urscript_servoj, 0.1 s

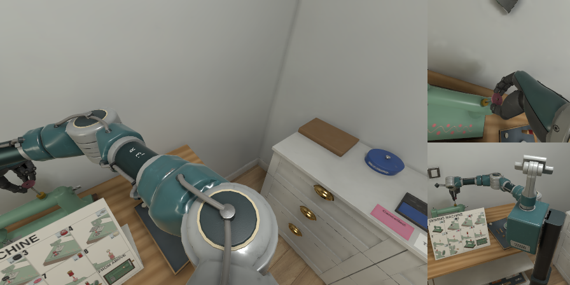R joints 85 33 -90 60 50 -89 90, 703 -304 278, -6 -4 -100, 47 -88 1, 25, tips 15 26 125, 23 64 125, 6 67 125, -10 43 56, -22 42 51. Torso joints 789. Base. Head -80 43. Camera 69 -86 756, 12 -72 -68, -99 -17 0
servoj([1.4814, 0.5757, -1.5764, 1.0446, 0.8693, -1.5479, 1.5682])
rq_move(189)
set_thumb([0.015, 0.026, 0.125])
set_index([0.023, 0.064, 0.125])
set_middle([0.006, 0.067, 0.125])
set_ring([-0.010, 0.043, 0.056])
set_little([-0.022, 0.042, 0.051])
set_torso([0.789])
set_base([0.000, 0.000, 0.0000])
set_head([-1.3975, 0.7454])

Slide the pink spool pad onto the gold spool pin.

servoj([1.4683, 0.5709, -1.5771, 1.0325, 0.8647, -1.5347, 1.5692])
rq_move(230)
set_thumb([0.015, 0.036, 0.122])
set_index([0.023, 0.061, 0.124])
set_middle([0.007, 0.060, 0.123])
set_little([-0.022, 0.041, 0.052])
